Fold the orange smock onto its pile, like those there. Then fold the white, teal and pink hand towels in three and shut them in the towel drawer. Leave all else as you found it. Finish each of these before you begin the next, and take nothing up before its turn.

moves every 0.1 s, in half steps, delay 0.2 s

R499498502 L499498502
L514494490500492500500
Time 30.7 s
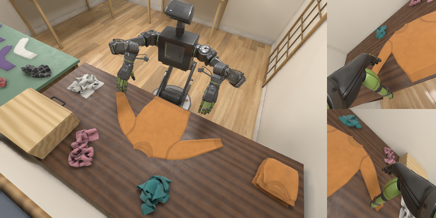C556 R456670412500600500458500409096t515488623i521606624m504606625r487607622l472604602e425657490 L571675379500600501541500591096t515512623i521394624m504394625r487393622l472396602e637670430

L540490472500478500500
L558488460500468500500
L562488458498464499500
R499498504 L562488458498464499500
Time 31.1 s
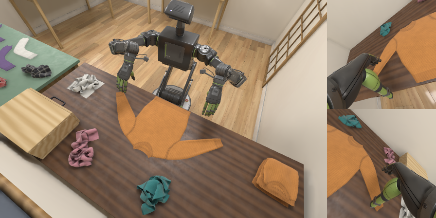C556 R456670412500600500458500409096t515488623i521606624m504606625r487607622l472604602e425657490 L578674374499600501528499596096t515512623i521394624m504394625r487393622l472396602e638669431

L559488459500466500500
L559488459500466500500
L560488457498466499500
L559488456498466499500
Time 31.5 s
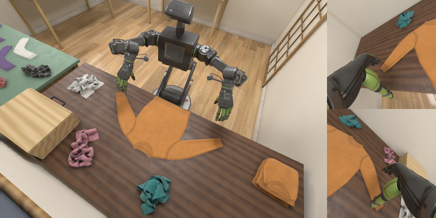C556 R456670412500600500458500409096t515488623i521606624m504606625r487607622l472604602e425657490 L592672364499600501502499600096t515512623i521394624m504394625r487393622l472396602e638668431

L557488458498466499500
L558488460498466499500
L559486459498466499500
L544490470498474499500
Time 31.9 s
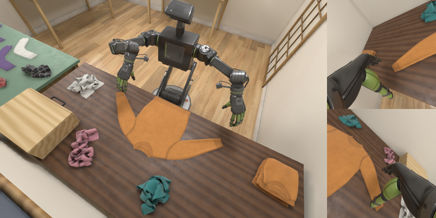C556 R456670412500600500458500409096t515488623i521606624m504606625r487607622l472604602e425657490 L603671356500600501479499598096t515512623i521394624m504394625r487393622l472396602e636667430

L518494488
L503496500
hold
L498496503500500500500
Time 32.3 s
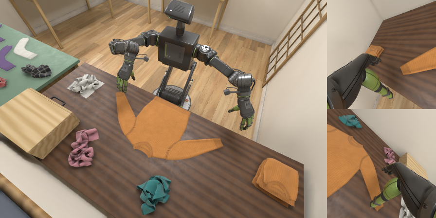C556 R456670412500600500458500409096t515488623i521606624m504606625r487607622l472604602e425657490 L611669350500600500465500594096t515512623i521394624m504394625r487393622l472396602e633665427

hold
B501501500
B504508498
B510519495
L504502498 B518532491
B524542489
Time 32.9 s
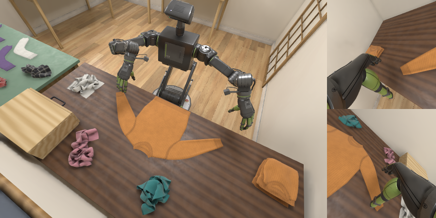C556 R456670411500600499458500409096t515488623i521606624m504606625r487607622l472604602e428657487 L611668349500600500466500594096t515512623i521394624m504394625r487393622l472396602e635665424

B528549487
B529552486
B528551486
B525545488
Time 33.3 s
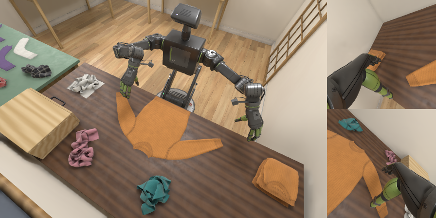C556 R465670396500600500455500411096t515488623i521606624m504606625r487607622l472604602e440657473 L618670328500600500469500595096t515512623i521394624m504394625r487393622l472396602e644665401

B521538490
B515527493
B508514496
hold
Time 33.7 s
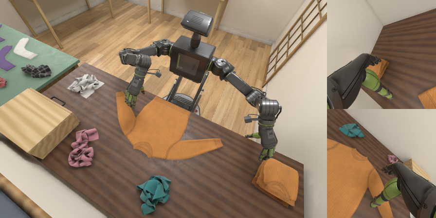C556 R473670382500600500452500412096t515488623i521606624m504606625r487607622l472604602e448657463 L624670310500600501472499596096t515512623i521394624m504394625r487393622l472396602e651665386

hold
hold
hold
hold
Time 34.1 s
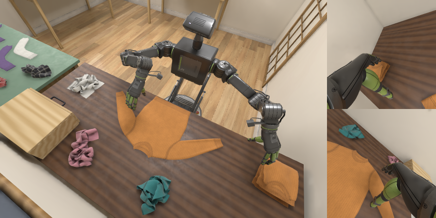C556 R473670381500600499451500413096t515488623i521606624m504606625r487607622l472604602e450657460 L623669307500600500473500596096t515512623i521394624m504394625r487393622l472396602e652665382

hold
hold
hold
hold
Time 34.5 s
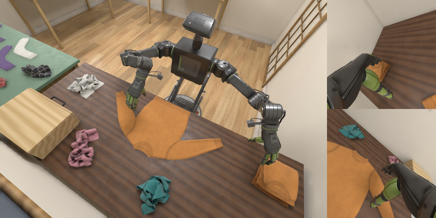C556 R474670379500600500451500413096t515488623i521606624m504606625r487607622l472604602e450657460 L624670306500600500472499596096t515512623i521394624m504394625r487393622l472396602e652665382

hold
L524500525500496500500
L548502547500490500500
L561500556500488500500
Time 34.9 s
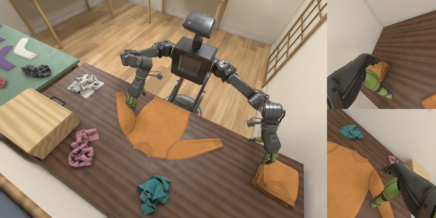C556 R474670380500600500451500413096t515488623i521606624m504606625r487607622l472604602e450657460 L624670307500600500472500596096t515512623i521394624m504394625r487393622l472396602e654665383

L559500555500490500500
L556500555500490500500
L555502554500488500500
L556502555500488500500
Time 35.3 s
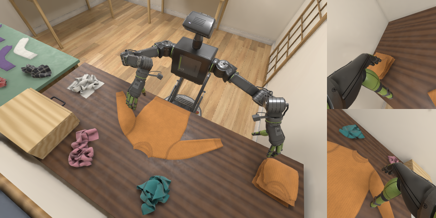C556 R474670380500600500451500413096t515488623i521606624m504606625r487607622l472604602e450657460 L636670317500600500465500594096t515512623i521394624m504394625r487393622l472396602e664666390

L558500554502488501500
L558500554502490501500
L556500552500490500500
L556502555500488500500
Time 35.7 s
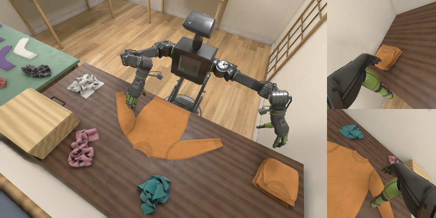C556 R474670380500600500451500413096t515488623i521606624m504606625r487607622l472604602e450657460 L650671329499600500456500590096t515512623i521394624m504394625r487393622l472396602e679662407

L552502552500490500500e533476570
L533500533501494498500e519490543
hold
hold
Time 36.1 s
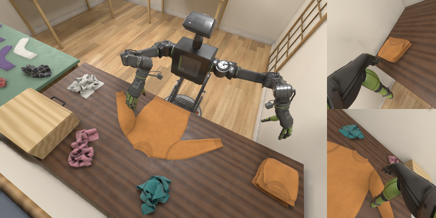C556 R474670380500600500451500413096t515488623i521606624m504606625r487607622l472604602e450657460 L660672339500600500450500587096t515512623i521394624m504394625r487393622l472396602e685658419

hold
hold
hold
L499494504
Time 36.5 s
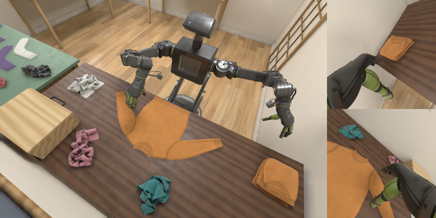C556 R474670380500600500451500413096t515488623i521606624m504606625r487607622l472604602e450657460 L662672340500600500449500586096t515512623i521394624m504394625r487393622l472396602e685657420

hold
hold
hold
R495506494t500511501i500489501m500488500r500488500l500491504 L457498494499508502500t500489501i500511501m500512500r500512500l500509504
R488512486 L416502484499516502500
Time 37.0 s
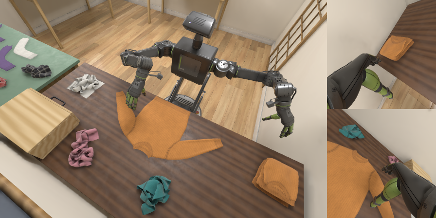C556 R474670380500600500451500413096t515488623i521606624m504606625r487607622l472604602e450657460 L662672341500600500449500586096t515512623i521394624m504394625r487393622l472396602e685657420

R484516481t500512501i500487501m500488500r500489500l500493504 L396504480500520500500t500487501i500514501m500512500r500512500l500507504
R484516481t500512500i500489500m500488500r500489500l501494503 L398504481501520498500t500488500i500511500m500512500r500512500l501506503
R487514483t500512500i500488500m500488500r500488500l501483503 L400502482500520500500t500487500i500512500m500512500r500512500l501517503
R487514483t500512500i500490500m500488500r500488500l501482502 L401502483500520500500t500488500i500510500m500512500r500512500l501518502
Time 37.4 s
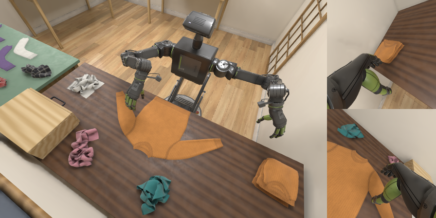C556 R472673376500600500451500413078t515500624i521593626m504594625r488594622l472596606e450659459 L645673337500600500460500592078t515500624i521408626m504406625r488406622l472404606e679662407

R487514483t500512500i500489500m500488500r500488500l500488501 L401502483500520500500t500489500i500511500m500512500r500512500l500512501
R487514483t500501500i500500499m500499500r500494500l500499500 L402504482500520500500t500497500i500502500m500501500r500506500l500501500
R486514485t501510499i500494499m500498499r500495500l500499500 L402504482499520502500t501483498i500509499m500504499r500505500l500501500
R486514485t500502500i500496500m500496500r500497500l500498500 L401502483499520502500t500498500i500504500m500504500r500503500l500502500
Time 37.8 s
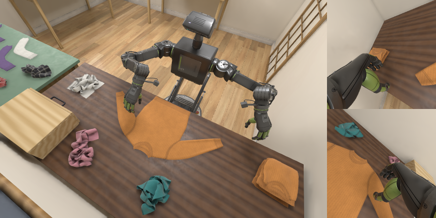C556 R470676373500600500451500413053t515513624i521581626m504580625r488581622l473578609e451660458 L626674333500600500472500596052t515487624i521420626m504420625r488419622l473422609e670666396

R487514483t500504500i500495500m500495500 L403502485500520500500t500498500i500504500m500505500
R487514483t499501500m500496500 L401504483500520500500t500495499i500504499m500502500
R487512483t501515497i500493499m500498499 L401504483499520502500t500501500i500499500m500501500e438500463
R487514483t500501500i500500501m500499500 L401504483499520502500i500499500e436500466
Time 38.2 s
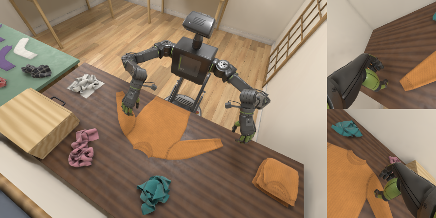C556 R467680369500600500451500413043t515518624i521575625m504576625r488576622l473577609e452661456 L605675329500600501487499599039t515480624i521426626m504425625r488425622l473423609e656669384

R487516483t501509499i500495500m500497500 L403504485497520500500
R487516483t499493501i500503500m500500501 L403510485498520499500
R488520482i500502500 L404520486500520500500
R490524483 L405528489499520502500
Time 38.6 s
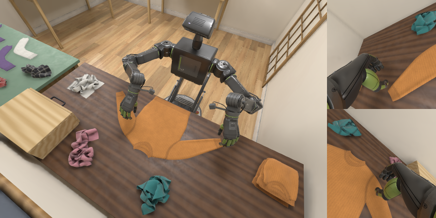C556 R464684364500600500451500413032t516525624i521571625m504573625r488575622l473577609e454663454 L581677324500600500504500600039t515480624i521426625m504426625r488425622l473423609e638670375

R491526481 L408534491499518502500
R491526481 L410538492499518502500
R491528481 L410540492499520502500
R490530480 L407540492500520500500
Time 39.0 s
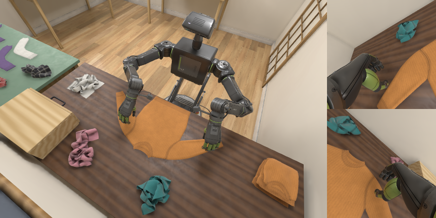C556 R462689360500600500451500413039t515520624i521574626m504574626r488575622l473577609e455665452 L563683321500600501517500599040t515480624i521426625m504426625r488425622l473423609e628672372

R491528479 L408538491500518500500
R491528481 L407538492499518502500
R491528481 L410538492497518500500e438504505
R491528481 L410540492497520500500
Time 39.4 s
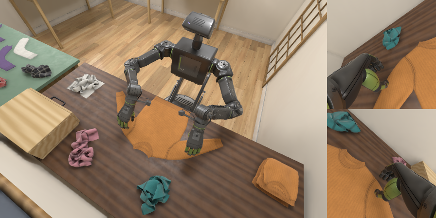C556 R459696354500600500451500413040t515520624i521574626m504574626r488575622l473577609e458668449 L540693318500600501532499595040t515480624i521426625m504426625r488425622l473423609e610676371

R491528481 L411538490499520502500
R491526481 L415538491499518502500
R497514488 L446520496499510502500
hold
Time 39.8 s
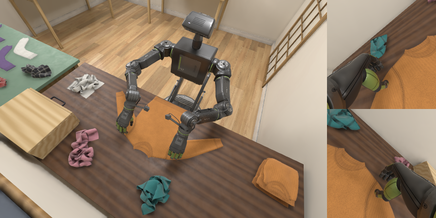C556 R457703350500600500451500413040t515520624i521574626m504574626r488575622l473577609e461669446 L520702316500600501546499589040t515480624i521426625m504426625r488425622l473423609e594676373

hold
hold
hold
hold
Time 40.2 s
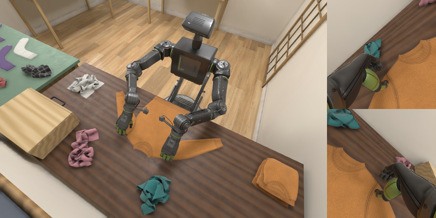C556 R457704349500600500451500413040t515520624i521574626m504574626r488575622l473577609e461670446 L516704316500600500549500587040t515480624i521426625m504426625r488425622l473423609e592676374

R500498503 L502498501
R502496504 L503498500
hold
hold
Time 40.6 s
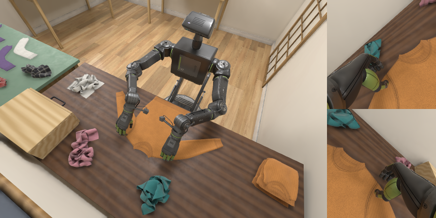C556 R457704349500600500451500413040t515520624i521574626m504574626r488575622l473577609e461670446 L516704316500600500548500587040t515480624i521426625m504426625r488425622l473423609e592676374

L500498503
hold
R500504503 L502506504
R502516504 L504516505
R503526507 L504526505
R503528507 L503528507
